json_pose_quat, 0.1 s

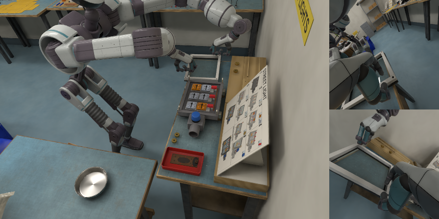R 541 221 850, 2 0 -100, 99 13 2, 14, tips 24 34 133, 26 83 135, 8 54 93. L 699 446 849, -2 -1 -100, 99 16 -2, 14, tips 25 -33 133, 26 -82 135, 9 -54 93. Base. Camera 995 -906 1769, -35 61 -71, 91 39 -12
{"right": {"position": [0.541, 0.221, 0.850], "rotation": [0.009, 0.659, 0.752, 0.007], "gripper": 0.014, "thumb": [0.024, 0.034, 0.133], "index": [0.026, 0.083, 0.135], "middle": [0.008, 0.054, 0.093]}, "left": {"position": [0.699, 0.446, 0.849], "rotation": [0.006, -0.647, -0.763, 0.010], "gripper": 0.014, "thumb": [0.025, -0.033, 0.133], "index": [0.026, -0.082, 0.135], "middle": [0.009, -0.054, 0.093]}, "base": [0.000, 0.000, 0.000]}

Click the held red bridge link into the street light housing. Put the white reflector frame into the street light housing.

{"right": {"position": [0.543, 0.220, 0.842], "rotation": [0.009, 0.652, 0.758, 0.007], "gripper": 0.015, "thumb": [0.025, 0.034, 0.133], "index": [0.026, 0.083, 0.136], "middle": [0.009, 0.054, 0.093]}, "left": {"position": [0.697, 0.447, 0.842], "rotation": [0.006, -0.643, -0.765, 0.010], "gripper": 0.015, "thumb": [0.024, -0.033, 0.133], "middle": [0.009, -0.054, 0.094]}}
